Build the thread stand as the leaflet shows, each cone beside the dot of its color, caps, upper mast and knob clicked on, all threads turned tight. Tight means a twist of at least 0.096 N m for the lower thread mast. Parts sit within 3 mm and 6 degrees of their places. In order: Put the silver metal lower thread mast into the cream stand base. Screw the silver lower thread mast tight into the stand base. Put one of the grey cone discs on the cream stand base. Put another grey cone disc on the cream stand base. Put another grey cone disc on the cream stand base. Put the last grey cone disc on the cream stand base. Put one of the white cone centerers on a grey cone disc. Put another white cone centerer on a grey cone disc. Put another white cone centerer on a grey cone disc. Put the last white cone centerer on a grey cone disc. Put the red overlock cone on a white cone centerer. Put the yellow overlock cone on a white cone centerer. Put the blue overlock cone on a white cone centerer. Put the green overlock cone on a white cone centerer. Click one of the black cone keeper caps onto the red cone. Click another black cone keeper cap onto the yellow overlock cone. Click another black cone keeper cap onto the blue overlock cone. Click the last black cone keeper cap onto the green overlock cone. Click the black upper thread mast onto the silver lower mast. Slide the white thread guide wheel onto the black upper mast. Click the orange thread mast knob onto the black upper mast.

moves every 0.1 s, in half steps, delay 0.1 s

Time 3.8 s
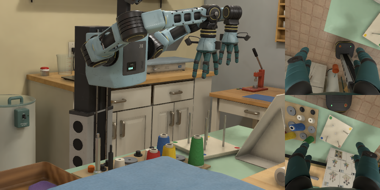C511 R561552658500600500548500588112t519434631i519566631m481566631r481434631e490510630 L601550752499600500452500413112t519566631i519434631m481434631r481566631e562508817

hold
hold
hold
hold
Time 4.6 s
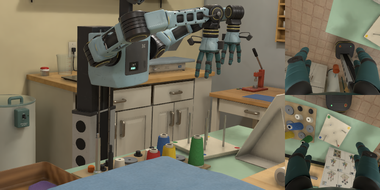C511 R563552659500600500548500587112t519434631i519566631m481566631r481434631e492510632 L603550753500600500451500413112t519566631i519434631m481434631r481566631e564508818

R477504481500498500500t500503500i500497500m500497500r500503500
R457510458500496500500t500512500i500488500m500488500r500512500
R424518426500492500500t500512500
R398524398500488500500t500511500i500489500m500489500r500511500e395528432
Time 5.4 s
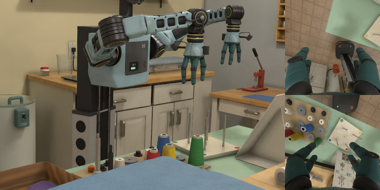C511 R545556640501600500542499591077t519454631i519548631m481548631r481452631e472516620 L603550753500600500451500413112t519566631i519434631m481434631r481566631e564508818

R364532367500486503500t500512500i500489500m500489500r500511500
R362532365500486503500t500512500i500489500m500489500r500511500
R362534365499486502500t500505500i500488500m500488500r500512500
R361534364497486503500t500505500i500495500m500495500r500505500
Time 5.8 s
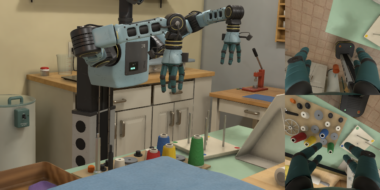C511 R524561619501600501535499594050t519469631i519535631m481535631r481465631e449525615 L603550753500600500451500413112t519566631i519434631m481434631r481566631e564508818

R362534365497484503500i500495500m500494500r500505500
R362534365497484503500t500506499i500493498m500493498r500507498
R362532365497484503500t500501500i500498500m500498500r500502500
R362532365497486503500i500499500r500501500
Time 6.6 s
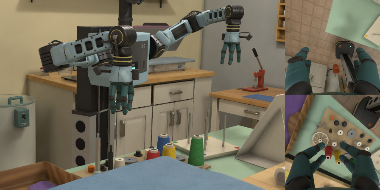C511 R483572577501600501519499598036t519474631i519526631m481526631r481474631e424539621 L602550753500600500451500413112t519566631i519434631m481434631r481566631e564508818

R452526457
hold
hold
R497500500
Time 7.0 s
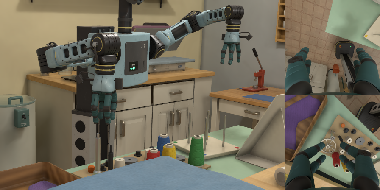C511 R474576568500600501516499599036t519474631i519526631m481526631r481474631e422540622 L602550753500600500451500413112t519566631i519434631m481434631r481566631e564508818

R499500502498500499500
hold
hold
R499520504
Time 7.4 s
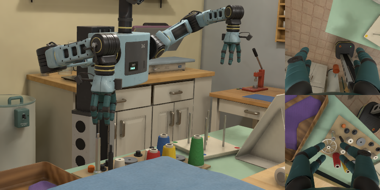C511 R473577567500600500516500599036t519474631i519526631m481526631r481474631e422540622 L602550753500600500451500413112t519566631i519434631m481434631r481566631e564508818

R499542507
R499562507
R499570507
R499572504
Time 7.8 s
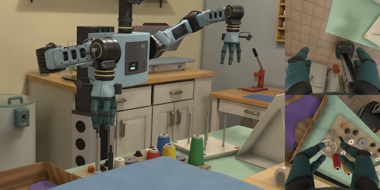C511 R473582568500600500516500599036t519474631i519526631m481526631r481474631e421540622 L602550753500600500451500413112t519566631i519434631m481434631r481566631e564508818

R499572504
R499568502
R497562503
R497542503
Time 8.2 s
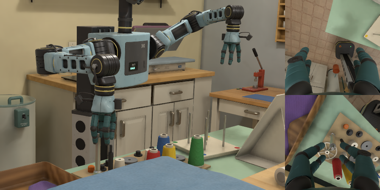C511 R473593568500600500516500599036t519474631i519526631m481526631r481474631e420541623 L602550753500600500451500413112t519566631i519434631m481434631r481566631e564508818

hold
hold
hold
R500500503
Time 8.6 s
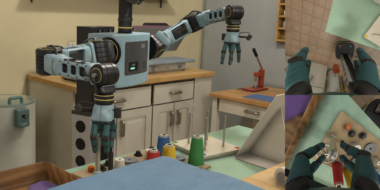C511 R473599568500600500516500599036t519474631i519526631m481526631r481474631e420541623 L602550753500600500451500413112t519566631i519434631m481434631r481566631e564508818

hold
hold
R500498503
R503498503
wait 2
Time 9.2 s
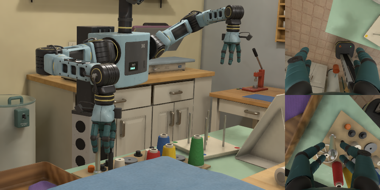C511 R473599568500600500516500599036t519474631i519526631m481526631r481474631e420541623 L602550753500600500451500413112t519566631i519434631m481434631r481566631e564508818

R500498503
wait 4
R499496504
hold
hold
hold
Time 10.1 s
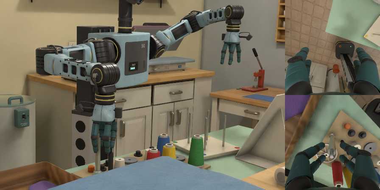C511 R474599568500600500516500599036t519474631i519526631m481526631r481474631e420541623 L602550753500600500451500413112t519566631i519434631m481434631r481566631e564508818

hold
Rt500505500i500495500m500496500r500505500
hold
Rt500505500i500495500m500496500r500505500
Rt500505500i500495500m500496500r500505500
Rt500505500i500495500m500496500r500505500
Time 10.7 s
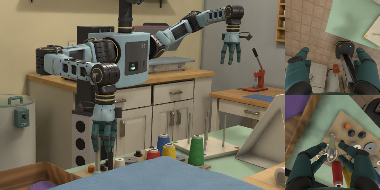C511 R474599568500600500516500599027t519479631i519522631m481522631r481478631e420541623 L602550753500600500451500413112t519566631i519434631m481434631r481566631e564508818

Rt500505500i500495500m500496501r500505500
Rt500505500i500495500m500496501r500505500
Rt500506500i500495500m500496500r500505500
Rt500505500i500495500m500494500r500505500
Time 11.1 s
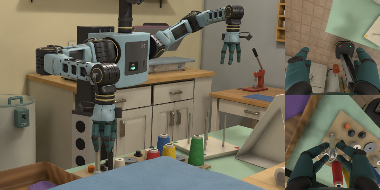C511 R474599568500600500516500599016t519484631i519517631m481519631r481483631e420541623 L602550753500600500451500413112t519566631i519434631m481434631r481566631e564508818

Rt500500499i500500499m500494500r500505500
Rt500499499i500500499m500495500
Rt500506498i500493497m500496498r500504498
Rt500511496i500485495m500490495r500510495
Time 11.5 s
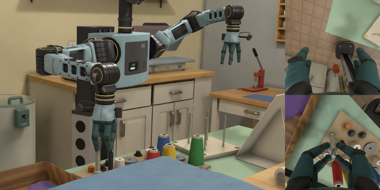C511 R474599568500600500516500599014t519486631i519516631m481512631r481490631e420541623 L602550753500600500451500413112t519566631i519434631m481434631r481566631e564508818

Rt500515494i500479491m500485491r500516491
R497496503t500514494i500478491m500486493
R497490503m500489494
R499488504
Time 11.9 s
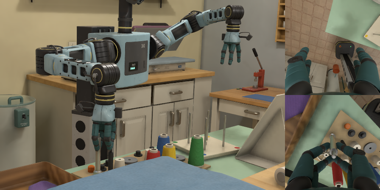C511 R474599568500600500516500599010t519488631i519515631m481506628r481495628e420541623 L602550753500600500451500413112t519566631i519434631m481434631r481566631e564508818

Rr500511494
hold
R499496502
hold
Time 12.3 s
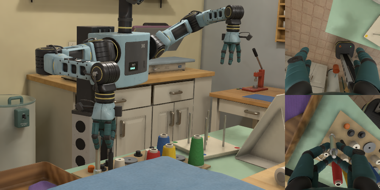C511 R474598569500600500516500599010t519488631i519514631m481506628r481495628e420541623 L602550753500600500451500413112t519566631i519434631m481434631r481566631e564508818

hold
hold
R500502503
R500506503
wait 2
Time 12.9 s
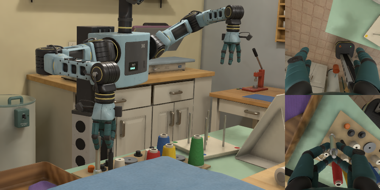C511 R474598568500600500516500599010t519488631i519514631m481506628r481495628e420541623 L602550753500600500451500413112t519566631i519434631m481434631r481566631e564508818

hold
hold
Rt500510496i500484493m500492496r500508496
Rt500503499i500494498m500497499r500503499
Rt500499500i500501500m500501500r500499500
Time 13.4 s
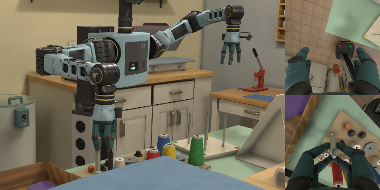C511 R474599568500600500516500599010t519488631i519515631m481507628r481495628e420541623 L602550753500600500451500413112t519566631i519434631m481434631r481566631e564508818

Rt500497500i500503500m500503500r500497500
Rt500495500i500505500m500505500r500495500
Rt500486499i500513499m500514501r500484501
Rt500489500i500509500m500515502r500484502
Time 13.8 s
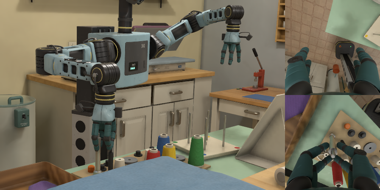C511 R474599568500600500516500599020t519483631i519519631m481511629r481491628e420541623 L602550753500600500451500413112t519566631i519434631m481434631r481566631e564508818

Rm500512502r500487502
Ri500501500r500493501
Rm500504501r500496501
hold
hold
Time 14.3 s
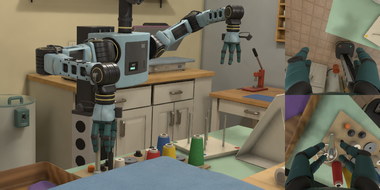C511 R474599568500600500516500599036t519474631i519526631m481524631r481476630e420541623 L602550753500600500451500413112t519566631i519434631m481434631r481566631e564508818

Rt500505500i500495500m500495500r500504500
Rm500495500
Rt500505500i500495500m500495500r500505500
Rt500505500i500495500m500495500r500504500
Rt500505500i500495500m500495500r500504500
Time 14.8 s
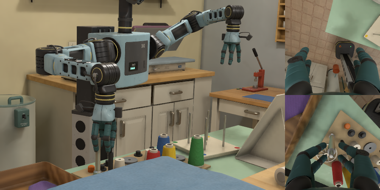C511 R474599568500600500516500599027t519479631i519522631m481521631r481479631e420541623 L602550753500600500451500413112t519566631i519434631m481434631r481566631e564508818

Rt500505500i500495500m500495500r500504500
Rt500505500i500495500m500495500r500504500
Rt500505500i500495500m500495500r500504500
Rt500505500i500495500m500495500r500504500
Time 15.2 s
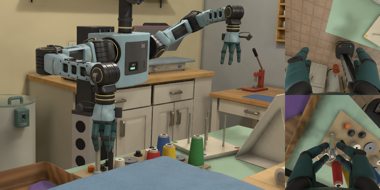C511 R474599568500600500516500599015t519485631i519516631m481516631r481483631e420541623 L602550753500600500451500413112t519566631i519434631m481434631r481566631e564508818

Rt500500499i500499500m500496500r500504500
Rt500499499m500497500r500504500
Rt500504499i500494498m500497499r500502499
Rt500510497i500487495m500491496r500509496
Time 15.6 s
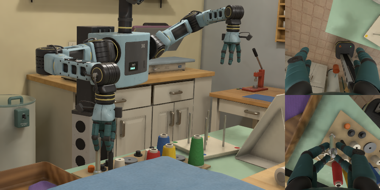C511 R474599568500600500516500599014t519485631i519515632m481511631r481488631e420541623 L602550753500600500451500413112t519566631i519434631m481434631r481566631e564508818

Rt500514495i500481492m500484492r500515493
Rt500514494i500478490m500485492r500515493
R497492503
R497490503
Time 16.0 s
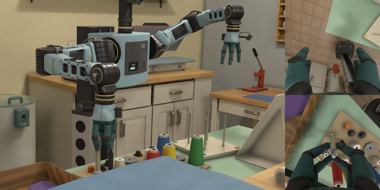C511 R474599568500600500516500599010t519488631i519514632m481505629r481493628e420541623 L602550753500600500451500413112t519566631i519434631m481434631r481566631e564508818

hold
hold
R500496503
hold
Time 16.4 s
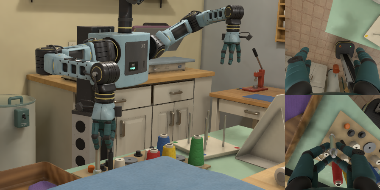C511 R474598568500600500516500599010t519488631i519514632m481505628r481493628e420541623 L602550753500600500451500413112t519566631i519434631m481434631r481566631e564508818

hold
R499472502
R499444502
R499408502
R500382506500498500500
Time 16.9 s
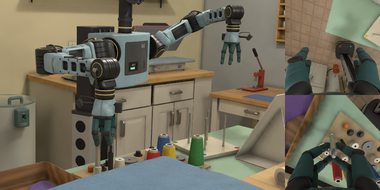C511 R474593568500600500516500599010t519488631i519514632m481505628r481493628e420541623 L602550753500600500451500413112t519566631i519434631m481434631r481566631e564508818

R511366517500492500500
R528366534499482502500
R556388563499466502500
R581420590500450503500
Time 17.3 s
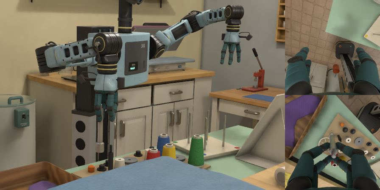C511 R476574571501600500511500599010t519488631i519514632m481505628r481493628e421540622 L602550753500600500451500413112t519566631i519434631m481434631r481566631e564508818

R605454612502438501500
R616480626502430501500
R623496633502426501500
R624504636501424498500
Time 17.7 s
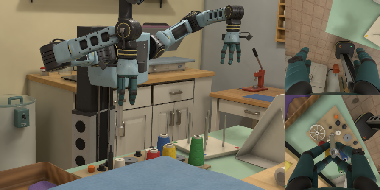C511 R492566587500600499479501598010t519488631i519514632m481505628r481493628e426537620 L602550753500600500451500413112t519566631i519434631m481434631r481566631e564508818

R624508639503422500500e571474478
R624510639503422500500e585470477
R624510639503422500500e598462480
R625510637501424498500e609462485
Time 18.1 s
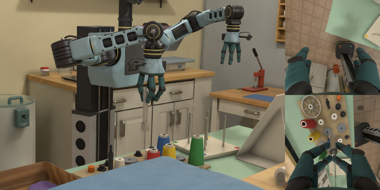C511 R511568607499600499442500581010t519488631i519514632m481505628r481493628e436534616 L602550753500600500451500413112t519566631i519434631m481434631r481566631e564508818

R624510636501424498500e620464491
R622510637501424498500e631466500
R622510637501424498500e640470511
R624510639501424498500e644474522
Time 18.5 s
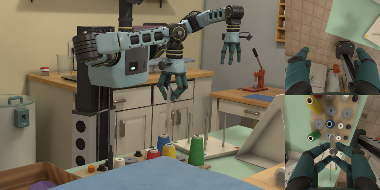C511 R530569628499600499415500552010t519488631i519514632m481505628r481493628e454528614 L603550753500600500451500413112t519566631i519434631m481434631r481566631e564508818

R624510639501424498500e651480535
R624510639501424498500e652486550
R621518636503424497500e647494561
R613530627503428497500e638504569
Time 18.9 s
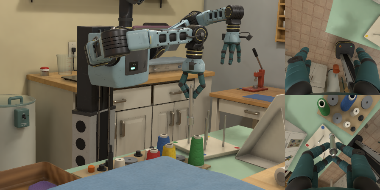C511 R550571648499600499401499514010t519488631i519514632m481505628r481493628e477524619 L603550753500600500451500413112t519566631i519434631m481434631r481566631e564508818

R591560603503444497500e607520559
R563586574501460498500e576536543
R535598542501476498500e543540523
R513590522
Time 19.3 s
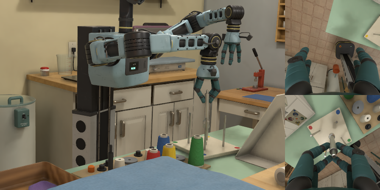C511 R564580664499600500401499485010t519488631i519514632m481505628r481493628e495526628 L603550753500600500451500413112t519566631i519434631m481434631r481566631e564508818

R504560508
hold
R497512500500500497500
hold
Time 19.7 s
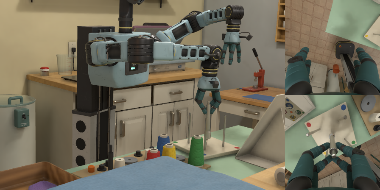C511 R565589665499600500402499481010t519488631i519514632m481505628r481493628e498531629 L603550753500600500451500413112t519566631i519434631m481434631r481566631e564508818

hold
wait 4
R497500497
Rt500512495i500478489
hold
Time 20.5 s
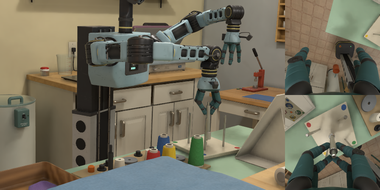C511 R565590665500600500402500481010t519488631i519514632m481505628r481493628e498531629 L603550753500600500451500413112t519566631i519434631m481434631r481566631e564508818

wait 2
R496500502
R495504503500500503500
R496508505499500504500
R496512505498500506500
